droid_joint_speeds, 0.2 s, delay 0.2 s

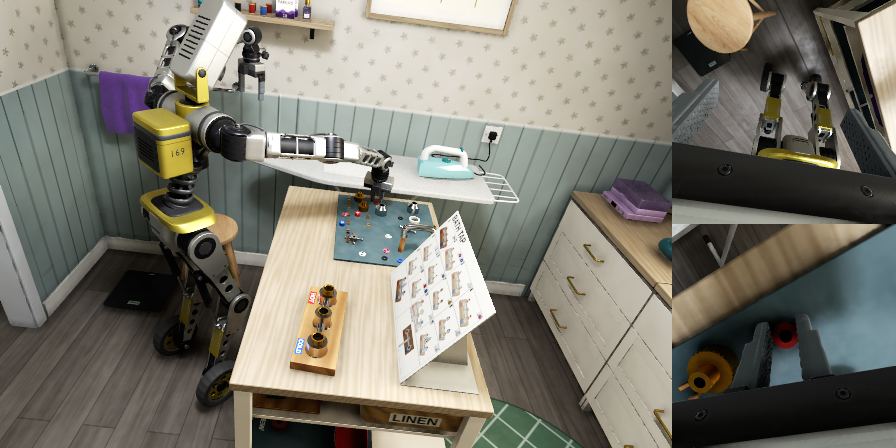R joints 86 31 -121 35 -54 54 -30, 638 -356 24, 26 13 -96, 43 -90 0, 22. L joints 133 37 -103 101 126 -98 63, 378 143 358, 0 0 -100, 0 -100 0, 110. Torso joints 444. Base. Camera -656 -1219 852, 65 54 -53, 68 -72 11

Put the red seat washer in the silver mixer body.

[0.67, 0.73, -0.24, 1.24, -0.36, -0.05, 0.36, 0.84, 0.00, 0.00, 0.00, -0.01, 0.00, 0.00, 0.00, 0.00, 0.000, 0.000, 0.000, 0.00]
